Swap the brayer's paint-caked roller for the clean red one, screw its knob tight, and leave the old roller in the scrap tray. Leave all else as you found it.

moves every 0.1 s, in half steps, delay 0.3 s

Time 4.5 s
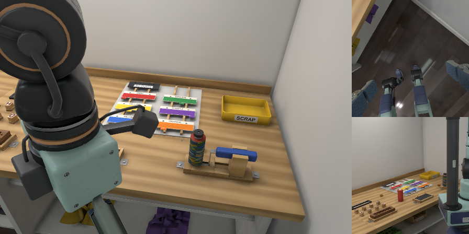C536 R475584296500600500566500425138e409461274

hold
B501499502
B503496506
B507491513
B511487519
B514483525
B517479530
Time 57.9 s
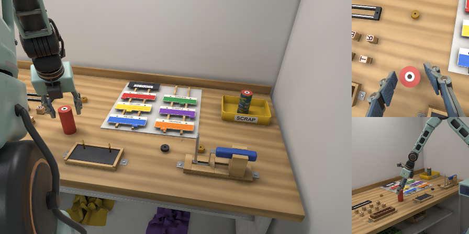C536 R419614414487591538595500532062e446480337

hold
hold
hold
hold
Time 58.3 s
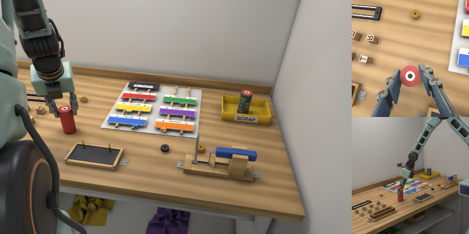C536 R419614414487591538595500532039e446480337

hold
R500490500
R500470500
R500442500
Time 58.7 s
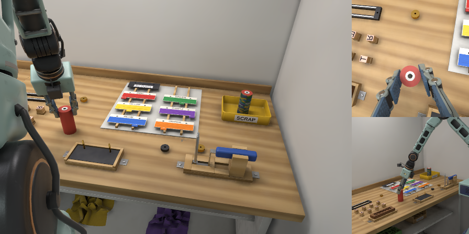C536 R419614414487591538595500532039e446480337

R500416500
R504402499
R508396497500502500500
R523398493500506500500
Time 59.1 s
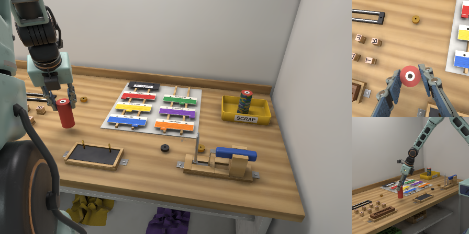C536 R419602414487591538595500532039e449474331

R544408486498510500500
R565426477498516500500
R584452468498520498500
R594476464496522499500
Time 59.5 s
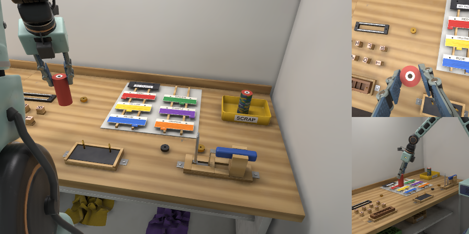C536 R424580412489592538596500528039e455465317

R600490466496524501500
R602498465498526500500
R600498464498526498500
R602498461498526498500
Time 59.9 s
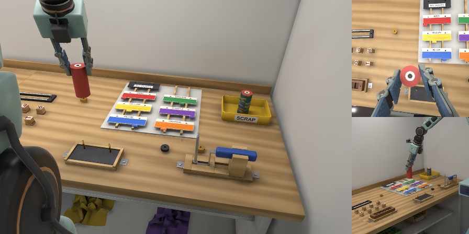C536 R444573404495592538599501511039e460460306

R600498464500524498500
R602500463500524498500
R600498464500526498500
R598500464500526498500
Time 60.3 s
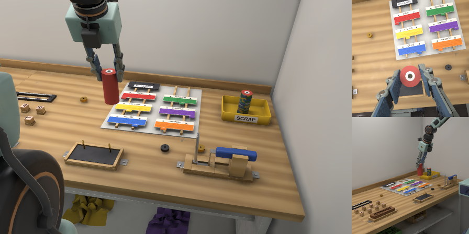C536 R467573396502593538600501492039e463458298

R600498464500524498500
R604498461500524498500
R602498463502526498500
R600498464502526498500
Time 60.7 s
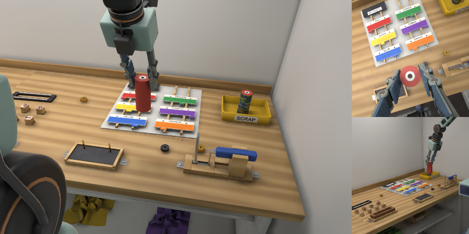C536 R489573388510593537596500473039e465457293

R592498465502524498500
R579502471504520497500
R559508477502514498500
R535516487500508500500
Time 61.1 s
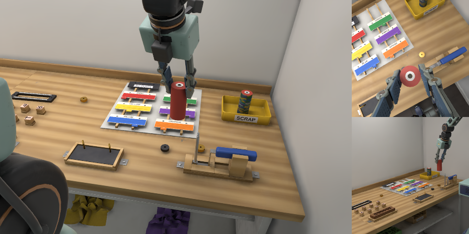C536 R510573380518592535590500456039e467457291

R516522496500504500500
R504520497
R500508500
hold
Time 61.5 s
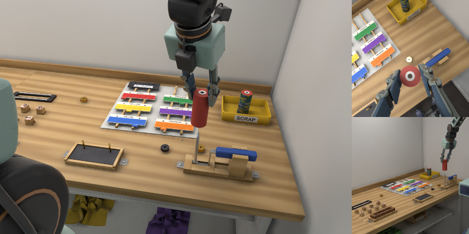C536 R519576376520592535586500449039e469457294

hold
R498512500
R498524500
R500528500
R500524498
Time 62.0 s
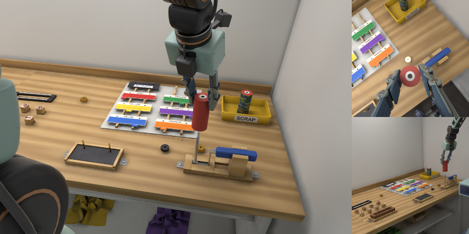C536 R519577376521591535586500449039e469458295

R500522498
R500522500
hold
R500502500
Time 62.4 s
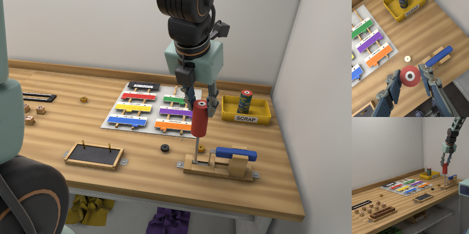C536 R519583376521591535586500449039e471459299

hold
hold
R500516500
R500534500
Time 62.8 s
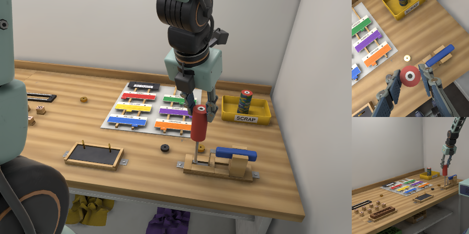C536 R519586376521591535586500449039e472459300

R500550500
R498556500
R500558500
R500556500
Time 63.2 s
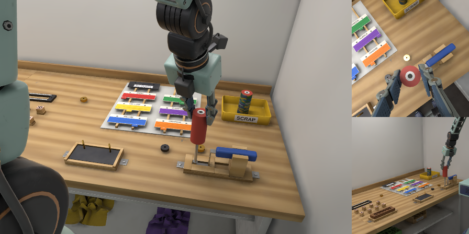C536 R519591377521591535586500449039e474461305

R500544500502500500500
R498532498
R498520498
R500516500
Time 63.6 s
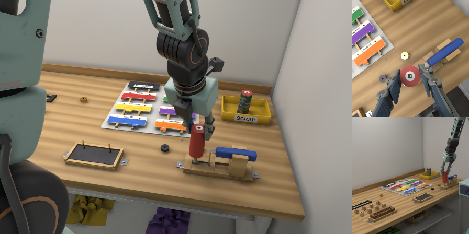C536 R519604377521591535586500449039e481465313

R500510500
hold
hold
R500504500498500500517
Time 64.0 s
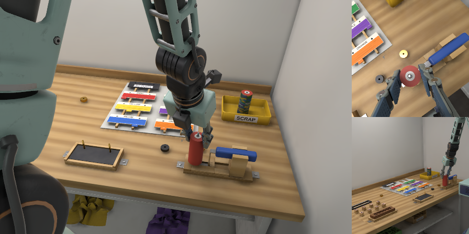C536 R519608376521591535586500449039e483467315

hold
hold
hold
hold
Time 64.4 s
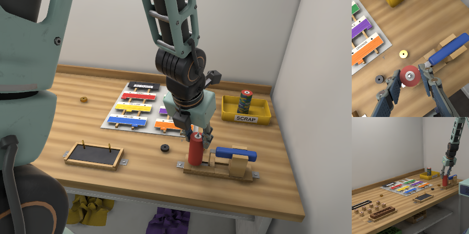C536 R519608377521591536586500449039e483467316

hold
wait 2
R500478500
R498456500498498500494
R491440505492482497500
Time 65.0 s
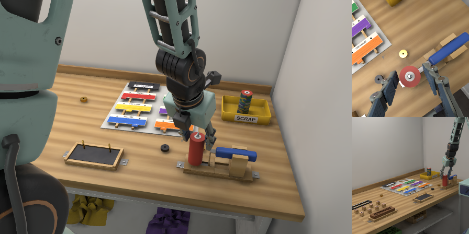C536 R519608376521591535586500449056e483467316

R480438515483462492500
R469458525474440490500
R462486530468424486500
R460500534466416489500
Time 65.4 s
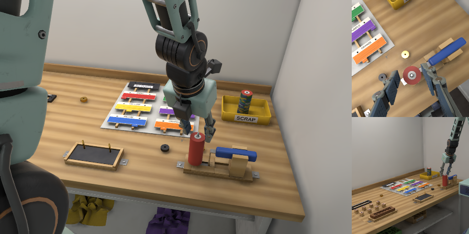C536 R518598377519592533591496458050e476462309

R458502532469414492500
R458502532471410496500
R460504530476412499500
R463510527478408501500
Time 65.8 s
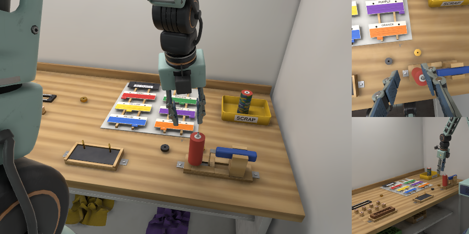C536 R509595384512597519597485517050e477465315

R469518525482406503500
R477528519486404504500
R482534513490400503500
R489544508494396503500
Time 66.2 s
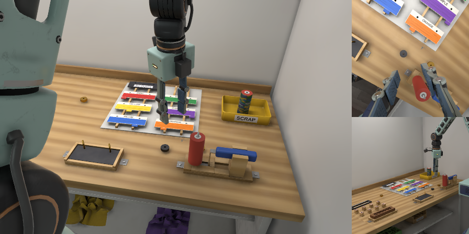C536 R501596390504600505563493578050e483470323

R495552505498396500500
R498554502502398500500
R498554500502400502500
R500552500500406500500
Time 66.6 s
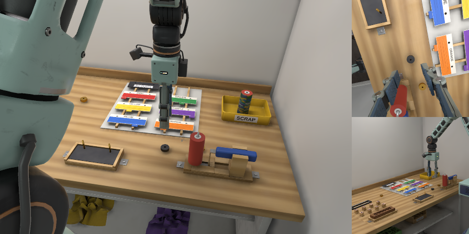C536 R498603393500600499500501600050e490476327

R502546500500416500500
R500532500502440500500
R500520500502462500500
R498510500500482500500
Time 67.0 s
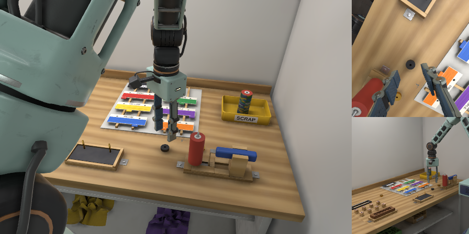C536 R497617393500600499426501567050e500485332

hold
R500500498500500500500
hold
R502502500500500500494
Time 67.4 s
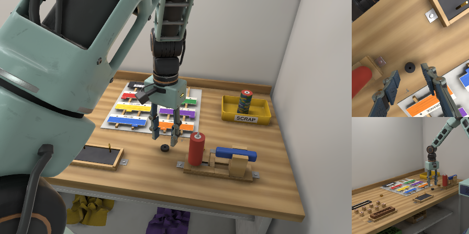C536 R497621393500600500411500546050e502487333

R500518500
R500536500
R500540500
R500534500
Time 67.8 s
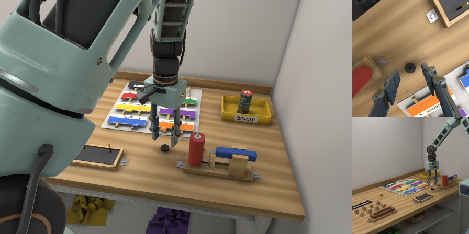C536 R498621393500600500411500546048e503488334

R500520500
hold
hold
hold
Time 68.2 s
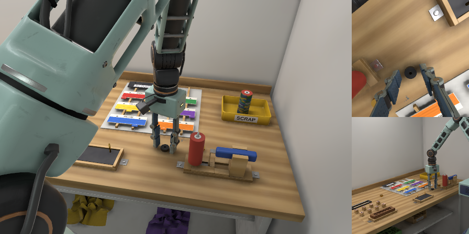C536 R497629393500600500411500546044e503492337

hold
R500500500500500500470
hold
hold
hold
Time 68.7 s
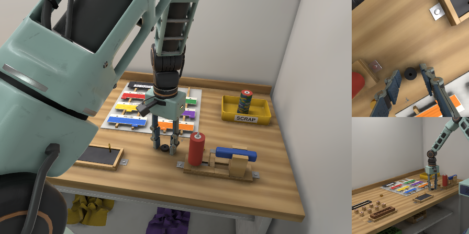C536 R498629393500600500411500546042e503492337

hold
hold
R500490500500500500490
R500472500
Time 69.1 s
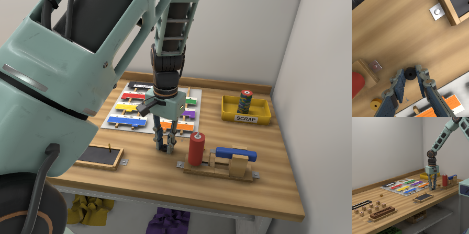C536 R498629393500600500411500546024e503492337

R500448500
R500426500500502500500
R498412498
R498402498
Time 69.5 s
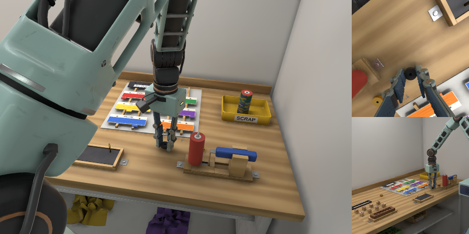C536 R498623393500600500411500546024e503488334

R505402495
R513404492
R529420478498502502500
R555444460
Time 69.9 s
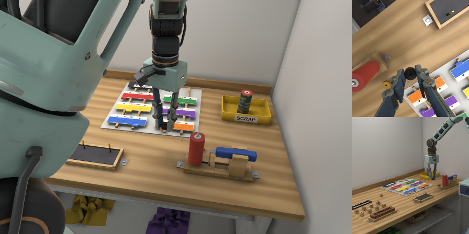C536 R498602393501600500412500547024e499478323

R571470447
R575488443500502500500
R562500451
R544508466
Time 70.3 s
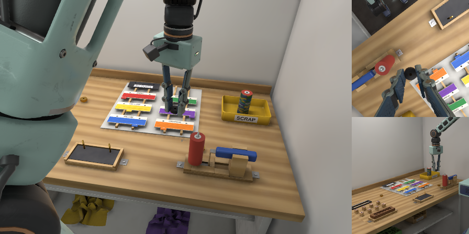C536 R508589385500600500412500547024e499471312

R529514480
R515520490
R504518497
R500510500
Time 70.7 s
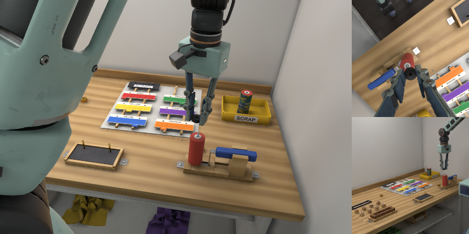C536 R519590376500600500412500548024e502470306

hold
hold
hold
R500510502
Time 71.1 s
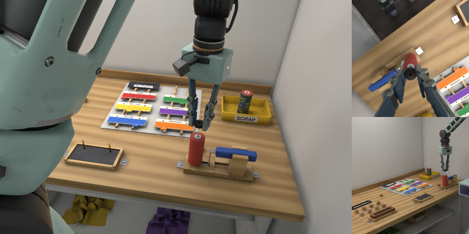C536 R519593376500600500412500548024e503471307

R500520502
R498522502
R498516500
R500512500
R502512500
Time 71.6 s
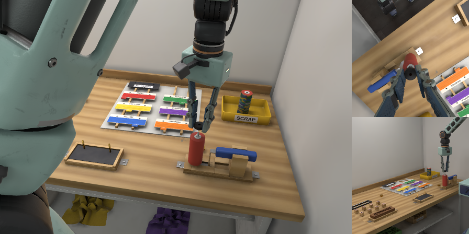C536 R519596376500600500412500548024e504472309

R502508500
R500504500
hold
hold
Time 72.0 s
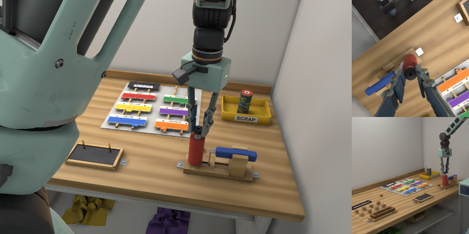C536 R519598376500600500412500548024e505473309

R500504500
R500508500500506500500
R500506500500534500500
R500502500500566500500
R500502500500592500500
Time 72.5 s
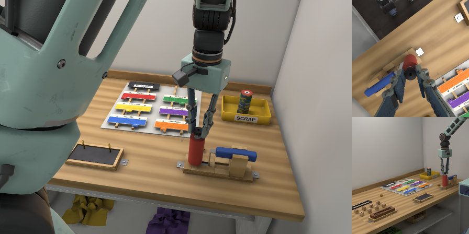C536 R519599376500600500413500549024e505474310

R500502500500604500500
R500504500500610500500
R500504500500610500500
R500504500500608500500
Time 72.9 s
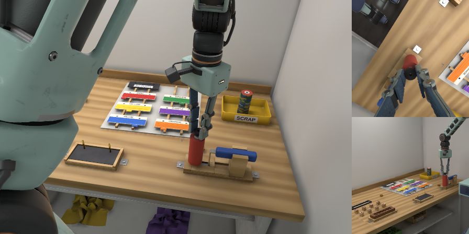C536 R519599376500600500450500587024e500472313

R500504500500606500500
R500504500500608500500
R500504500498608500500
R500504498498608500500
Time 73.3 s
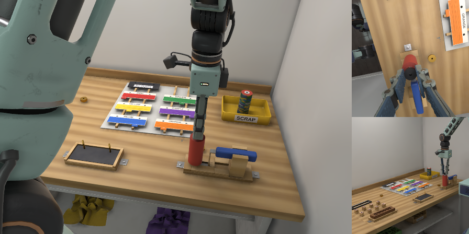C536 R519599376500600500530500595024e494471316

R500502498500608500500
R500502498500608500500
R500504498498608500500
R500504498498610500500
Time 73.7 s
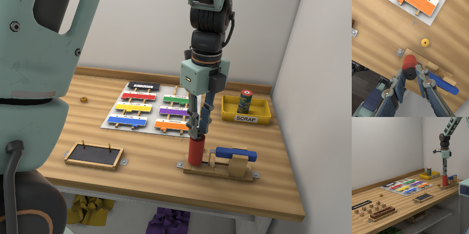C536 R519599377500600500586500552024e490470318

R500502498500610500500
R498502498500608500500
R498502500498608500500
R498504500498606500500
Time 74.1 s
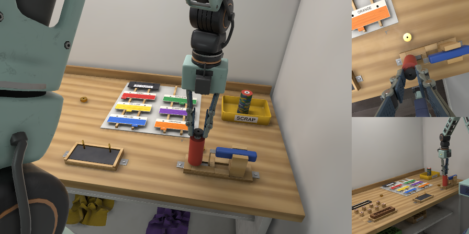C536 R519599376500600500596500472024e484470321

R498504500500608500500
R498504498500610502500
R500504500500608502500
R498504500500608500500
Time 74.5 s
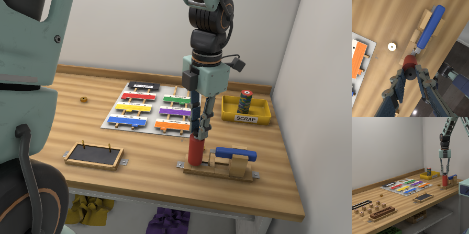C536 R519599376501600500535500407024e478471325

R498502500500608500500
R498502500500608500500
R500502500500608500500
R498502500500610500500
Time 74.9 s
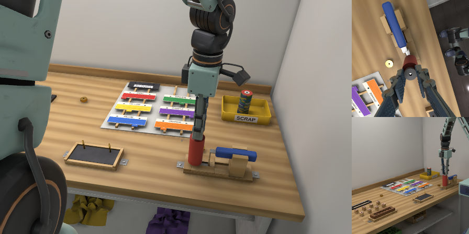C536 R519599376500600500455500411024e472472329

R498502500500610500500
R500502500500608500500
R500502500500604500500
R500502500500596500500
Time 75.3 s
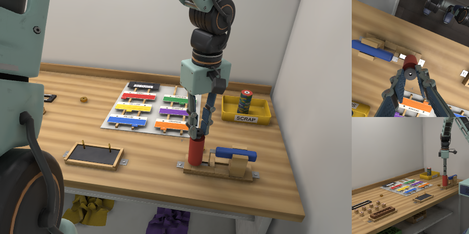C536 R519599376500600500404500473024e466474333

R500502500500580500500
R500502500500548500500
hold
hold
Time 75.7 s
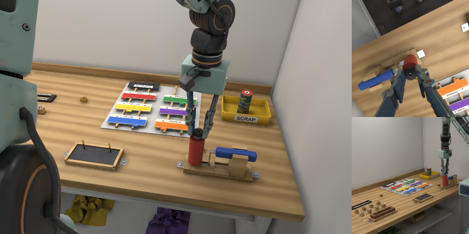C536 R519599376500600500412500547024e460477337

R500502500498500500513
hold
hold
hold
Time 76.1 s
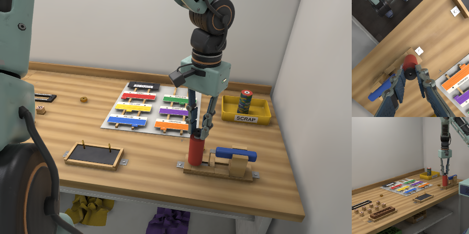C536 R519599376500600500419500558024e459478338

R500500500502494500500
R500500502500464500500
R502500500500432500500
R500500500500410500500
